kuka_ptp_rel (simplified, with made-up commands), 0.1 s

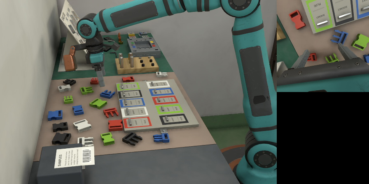R joints 30 12 98 -3 78 -20, 636 -343 48, -14 2 -99, 16 99 0, 96. Camera 756 857 614, -20 -86 -47, -97 23 -1

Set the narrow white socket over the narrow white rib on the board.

PTP_REL {A1 -0.38, A2 0.19, A3 -0.20, A4 -0.77, A5 -1.00, A6 -8.29}
